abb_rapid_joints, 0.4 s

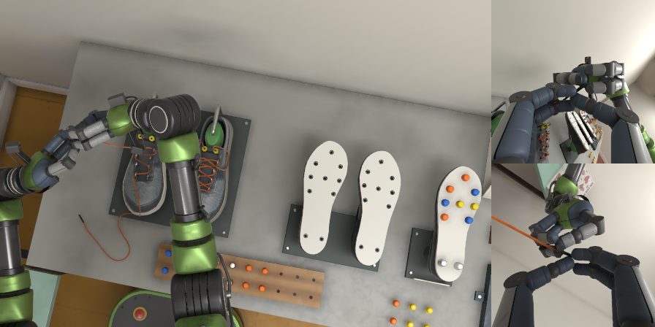R joints -18 44 65 47 -86 -111, 618 188 386, -45 88 -14, -59 -17 79, 0, tips 0 -7 129, 12 6 131, -12 6 130. L joints 17 8 90 125 -88 41, 619 171 359, 73 -67 15, -55 -43 71, 0, tips 0 4 129, 12 -5 131, -12 -3 130. Torso joints 674. Base. Camera 489 -206 1452, 13 4 -99, 19 -98 -1
T_ROB_R: MoveAbsJ [-18.5,44.5,65.3,47.4,-86.4,-111.2], vmax, fine, tool0;
T_ROB_R: g_MoveTo 0.0;
T_ROB_R: Set_thumb [0.0,-7.2,128.8];
T_ROB_R: Set_index [11.5,6.4,130.8];
T_ROB_R: Set_middle [-11.5,6.0,130.3];
T_ROB_L: MoveAbsJ [17.5,7.8,89.6,125.2,-88.4,40.9], vmax, fine, tool0;
T_ROB_L: g_MoveTo 0.0;
T_ROB_L: Set_thumb [0.0,4.3,128.8];
T_ROB_L: Set_index [11.5,-4.7,131.1];
T_ROB_L: Set_middle [-11.5,-3.3,130.3];
Set_torso [673.7];
Set_base [0.0,0.0,0.0];

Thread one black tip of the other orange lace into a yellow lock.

T_ROB_R: g_MoveTo 3.4;
T_ROB_R: Set_thumb [0.0,-11.3,129.7];
T_ROB_R: Set_index [11.5,9.1,130.4];
T_ROB_R: Set_middle [-11.5,8.8,130.4];
T_ROB_L: Set_thumb [0.0,1.8,127.2];
T_ROB_L: Set_index [11.5,-1.6,128.5];
T_ROB_L: Set_middle [-11.5,-0.7,128.7];
